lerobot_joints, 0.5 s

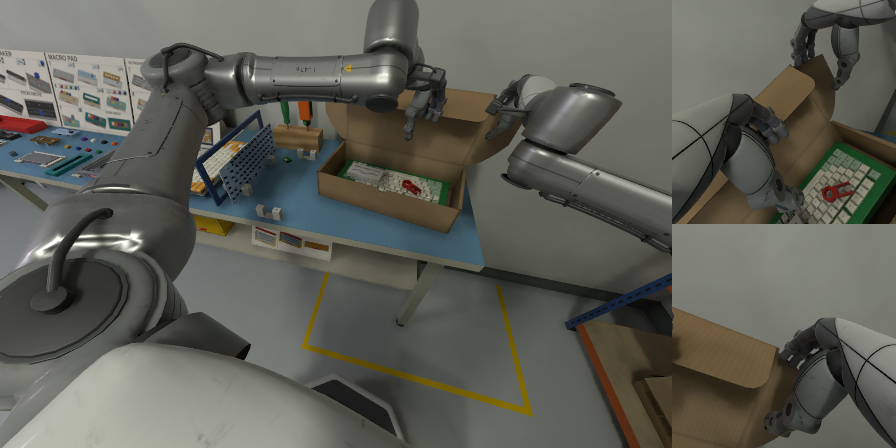R joints 75 47 -64 108 13 -70 94, 774 -60 261, 61 24 -75, 79 -10 61, 71, tips 12 8 134, 25 96 135, 7 94 135, -11 95 131. L joints 86 59 -67 117 58 -67 65, 691 91 245, 21 -8 -98, -92 33 -22, 69, tips 12 -8 134, 25 -93 136, 6 -93 135, -11 -94 131. Torso joints 563. Base. Camera 127 35 480, 60 30 -74, 45 -89 0
{"right_j1.pos": 74.7, "right_j2.pos": 46.7, "right_j3.pos": -64.0, "right_j4.pos": 108.2, "right_j5.pos": 13.3, "right_j6.pos": -69.6, "right_j7.pos": 94.4, "right_grip.pos": 68, "right_thumb_x.pos": 11.6, "right_thumb_y.pos": 8.0, "right_thumb_z.pos": 133.7, "right_index_x.pos": 25.1, "right_index_y.pos": 95.6, "right_index_z.pos": 135.0, "right_middle_x.pos": 6.6, "right_middle_y.pos": 94.3, "right_middle_z.pos": 135.4, "right_ring_x.pos": -11.3, "right_ring_y.pos": 94.6, "right_ring_z.pos": 131.2, "left_j1.pos": 86.3, "left_j2.pos": 58.9, "left_j3.pos": -66.5, "left_j4.pos": 116.6, "left_j5.pos": 57.6, "left_j6.pos": -67.2, "left_j7.pos": 64.5, "left_grip.pos": 67, "left_thumb_x.pos": 11.7, "left_thumb_y.pos": -8.3, "left_thumb_z.pos": 133.9, "left_index_x.pos": 25.1, "left_index_y.pos": -93.5, "left_index_z.pos": 135.6, "left_middle_x.pos": 6.3, "left_middle_y.pos": -93.4, "left_middle_z.pos": 135.3, "left_ring_x.pos": -10.9, "left_ring_y.pos": -93.5, "left_ring_z.pos": 131.5, "t1.pos": 563.0, "forward.pos": 0.0, "left.pos": 0.0, "turn_left.pos": 0.0}

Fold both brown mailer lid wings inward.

{"right_j1.pos": 75.1, "right_j2.pos": 53.3, "right_j3.pos": -62.3, "right_j4.pos": 110.0, "right_j5.pos": 22.4, "right_j6.pos": -61.3, "right_j7.pos": 87.5, "right_grip.pos": 67, "right_thumb_x.pos": 11.5, "right_thumb_y.pos": 8.2, "right_thumb_z.pos": 133.7, "right_index_x.pos": 25.1, "right_index_y.pos": 94.1, "right_index_z.pos": 135.3, "right_middle_x.pos": 6.6, "right_middle_y.pos": 94.0, "right_middle_z.pos": 135.4, "right_ring_x.pos": -11.3, "right_ring_y.pos": 94.0, "right_ring_z.pos": 131.3, "left_j1.pos": 77.8, "left_j2.pos": 77.4, "left_j3.pos": -63.2, "left_j4.pos": 128.4, "left_j5.pos": 54.4, "left_j6.pos": -59.3, "left_j7.pos": 66.2, "left_grip.pos": 66, "left_thumb_x.pos": 11.7, "left_thumb_y.pos": -7.7, "left_thumb_z.pos": 133.9, "left_index_x.pos": 25.0, "left_index_y.pos": -93.5, "left_index_z.pos": 135.5, "left_middle_x.pos": 6.7, "left_middle_y.pos": -93.2, "left_middle_z.pos": 135.0, "left_ring_x.pos": -11.4, "left_ring_y.pos": -94.4, "left_ring_z.pos": 131.7, "t1.pos": 563.0, "forward.pos": 0.0, "left.pos": 0.0, "turn_left.pos": 0.0}
